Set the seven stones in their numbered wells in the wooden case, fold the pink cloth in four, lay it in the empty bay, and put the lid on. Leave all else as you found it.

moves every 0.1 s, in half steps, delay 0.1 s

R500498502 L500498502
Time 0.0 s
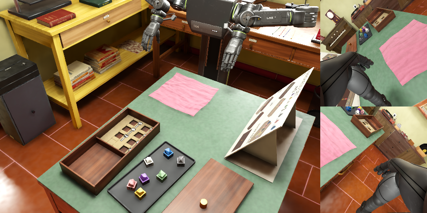C540 R491669571500600500447500415080t513490603i518589604m503590605r489590602l476588586e462611653 L576666522500600500553500585081t513510603i518411604m503410605r489410602l476412586e664624554

B500498502
B502493506
B503486512
R497500503 B505479519
B507472526
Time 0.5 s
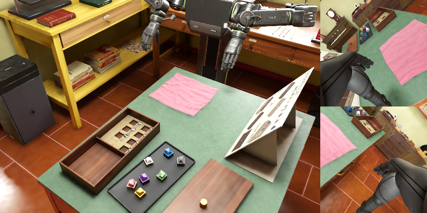C540 R490669570500600500449500414080t513490603i518589604m503590605r489590602l476588586e459611652 L576666523500600500551500586081t513510603i518411604m503410605r489410602l476412586e663624556

B509465532
B511459537
B512453542
B514448548
B515443552
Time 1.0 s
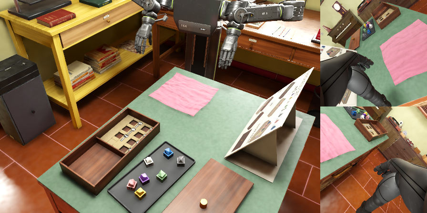C540 R481669565500600500460500408080t513490603i518589604m503590605r489590602l476588586e442611643 L573666529500600500540500592081t513510603i518411604m503410605r489410602l476412586e656624571

B517439556
B518435559
B520432563
B520430565
B521428567
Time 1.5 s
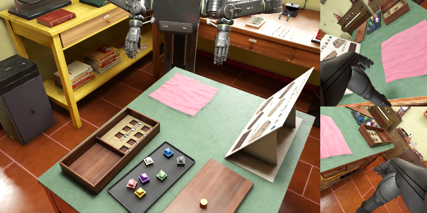C540 R469669553500600500480500402080t513490603i518589604m503590605r489590602l476588586e415611623 L566666538500600500520500598081t513510603i518411604m503410605r489410602l476412586e639624595

B521426568
B521426568
B521426567
B521427567
B521429566
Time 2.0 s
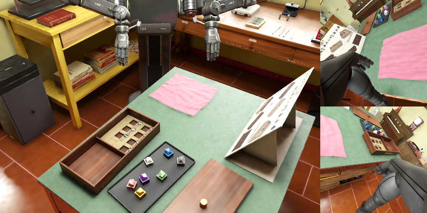C540 R458669538500600500504500400080t513490603i518589604m503590605r489590602l476588586e389611592 L556666546500600500496500600081t513510603i518411604m503410605r489410602l476412586e614624619

B520432563
L502500502 B518435560
B517438557
B516442553
B514446549
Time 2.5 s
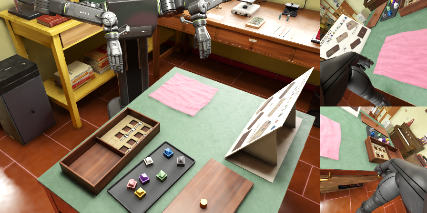C540 R452669520500600500527500404080t513490603i518589604m503590605r489590602l476588586e371611553 L545666551500600500473500596081t513510603i518411604m503410605r489410602l476412586e580624637

B512452544
B511458539
B510464533
B508470527
B505477521
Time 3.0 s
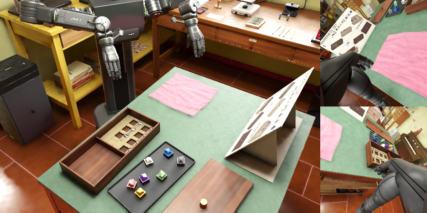C540 R450669510500600500539500408080t513490603i518589604m503590605r489590602l476588586e366611535 L539666553500600500461500592081t513510603i518411604m503410605r489410602l476412586e565624642

B503484514
B502492508
B502496503
B504494504
B507486508
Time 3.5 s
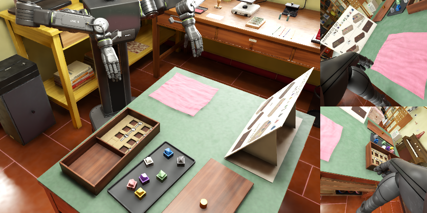C540 R450669508500600500543500410080t513490603i518589604m503590605r489590602l476588586e364611527 L537666553500600500457500590081t513510603i518411604m503410605r489410602l476412586e558624644

B511478514
B515471518
B519464523
B523458527
B527453530
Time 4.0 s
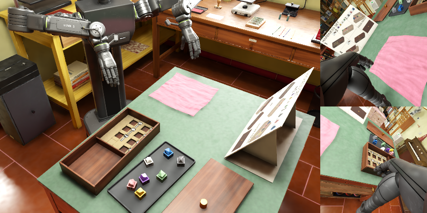C540 R448669495500600500549500413080t513490603i518589604m503590605r489590602l476588586e361611508 L531666546500600500451500587081t513510603i518411604m503410605r489410602l476412586e546624638

B529448533
B532444536
B534440539
B536437540
B536435541
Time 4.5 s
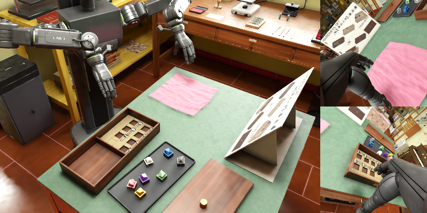C540 R447669473500600500559500419080t513490603i518589604m503590605r489590602l476588586e359611480 L524666534500600500441500581081t513510603i518411604m503410605r489410602l476412586e530624628

B537435542
B537435543
B537435542
B536436541
B534439539
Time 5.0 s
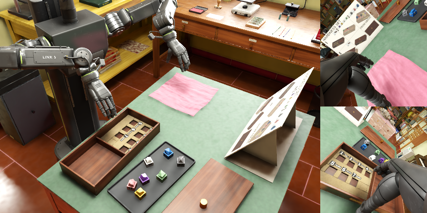C540 R449669445500600500570500429080t513490603i518589604m503590605r489590602l476588586e361611439 L516666517500600500430500571081t513510603i518411604m503410605r489410602l476412586e508624611

B532443537
B530447534
B528451531
B524456528
B520462524
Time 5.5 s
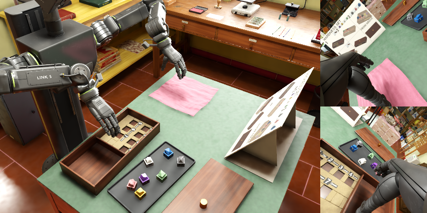C540 R454669422500600500578500438080t513490603i518589604m503590605r489590602l476588586e368611405 L512666502500600500422500562081t513510603i518411604m503410605r489410602l476412586e491624594

B517469520
B513476515
B509484511
B505491506
hold
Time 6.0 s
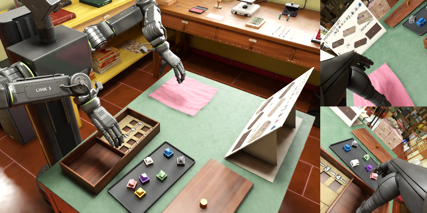C540 R457669412500600500582500443080t513490603i518589604m503590605r489590602l476588586e373611387 L510666494500600500418500557081t513510603i518411604m503410605r489410602l476412586e484624585

hold
hold
hold
hold
hold
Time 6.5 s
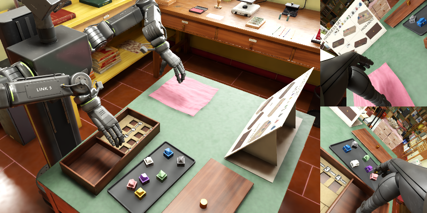C540 R458669412500600500582500443080t513490603i518589604m503590605r489590602l476588586e374611386 L510666495500600500418500557081t513510603i518411604m503410605r489410602l476412586e483624584

Ri499500500m500494500r500499500
Ri497500500m500472495r500483501l501493503
Ri496500500m501453477r501456489l503469505
Ri496500500m502456463r502446464l506449489
Rm502474466r502463455l505453465
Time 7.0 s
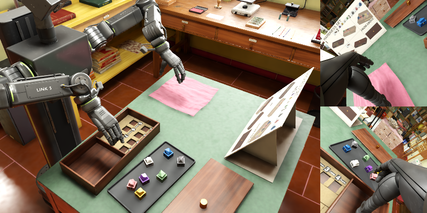C540 R458669412500600500582500443065t513490603i514589604m504545585r490548592l478558591e374611386 L510666495500600500418500557081t513510603i518411604m503410605r489410602l476412586e483624584

Rr501486465l504475460
Rm500498493l501495474
Rm500499495r500500496l499502492
R500500498t500502501i500497501m500500496r500500498l500501497
R516506491500502500500t500508501i500492501
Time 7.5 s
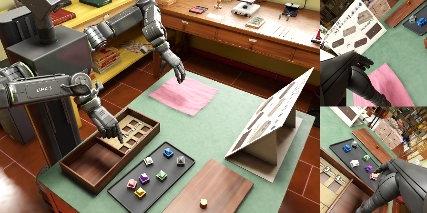C540 R458669412500600500582500443060t513489603i513588604m505536564r491534557l482533552e374611386 L510666495500600500418500557081t513510603i518411604m503410605r489410602l476412586e483624584

R539516482500504500500t500511501i500488501
R573530468500508500500t500512501i500489500
R601540455500510500500e585520513
R619548447500512498500i500494499e600526521
R626552445498514498500t500503498i500490499e607532527
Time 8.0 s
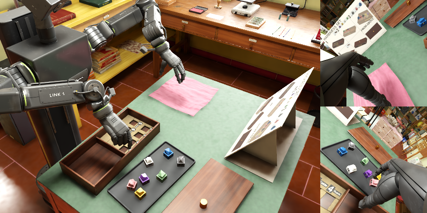C540 R469674407499600500580501440039t513504606i513573606m505537562r491534556l482533550e382613387 L510666495500600500418500557081t513510603i518411604m503410605r489410602l476412586e483624584

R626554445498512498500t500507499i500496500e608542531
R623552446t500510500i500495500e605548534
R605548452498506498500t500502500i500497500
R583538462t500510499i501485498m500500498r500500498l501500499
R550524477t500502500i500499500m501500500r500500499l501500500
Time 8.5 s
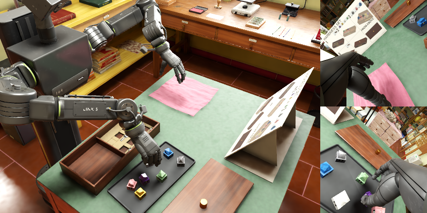C540 R493684396499600500576501434027t513511605i513564605m505537562r491534556l482533550e402620393 L511666495500600500418500557081t513510603i518411604m503410605r489410602l476412586e483624584

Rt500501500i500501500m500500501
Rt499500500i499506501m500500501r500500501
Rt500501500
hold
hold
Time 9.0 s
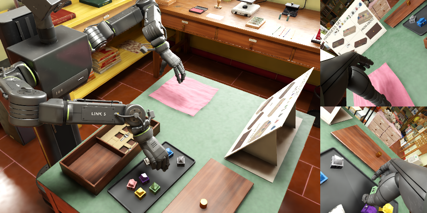C540 R498686394500600500575500434023t513514604i513564605m505537562r491534556l482533550e407624395 L510666495500600500418500557081t513510603i518411604m503410605r489410602l476412586e483624584

hold
hold
R496498499
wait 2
R491498488500498500500t500503500i500497500
R485498474t500508499i501492499m500500499r500500498l500500499
R475498455500496500500t500503500i500497500m499500500r500500499l500499500
R470500442500494500500t500499500i500501500m500500501r501500500
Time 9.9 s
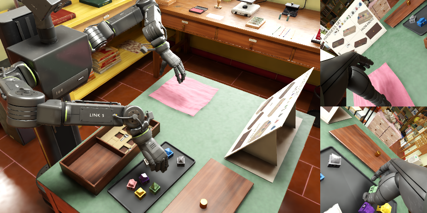C540 R497686392500600500576500435016t513519604i513559605m505536562r492534555l482533550e406624394 L511666495500600500418500557081t513510603i518411604m503410605r489410602l476412586e483624584

R470500442m500500501r500500501l500500501
R474500451500496498500
R482498469
R489498483
R495498495500498500500
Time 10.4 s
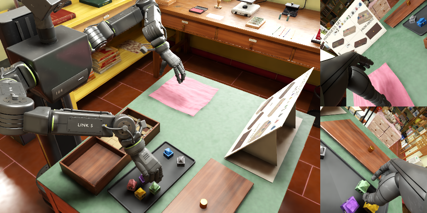C540 R492686382500600500577500437020t513517604i513562605m505536563r492534556l482533550e400626390 L510666495500600500418500557081t513510603i518411604m503410605r489410602l476412586e483624584

hold
hold
hold
R503510497500498500500
R508524494500496500500e513512505
R510540492500494500500e519522504
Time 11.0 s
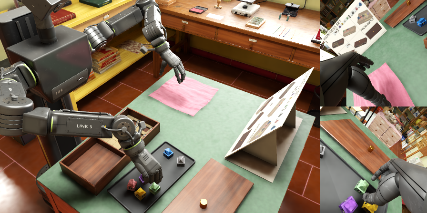C540 R493687382500600500578500438020t513517604i513562605m505536563r492534556l482533550e399626389 L510666495500600500418500557081t513510603i518411604m503410605r489410602l476412586e483624584

R510550490500494500500e519526504
R508552494
R503546497
R498532500
hold
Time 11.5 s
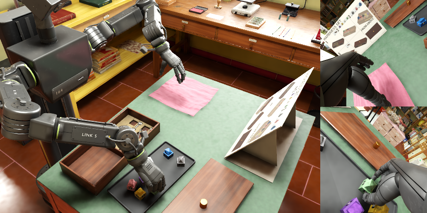C540 R495696380500600500580500440020t513517604i513562605m505536563r492534556l482533550e402630390 L510666495500600500418500557081t513510603i518411604m503410605r489410602l476412586e483624584

hold
Rt500503500i500497500
Rt500509500i500491500
Rt500508500
Rt500506499i500494499m500500499r500500499l500500499
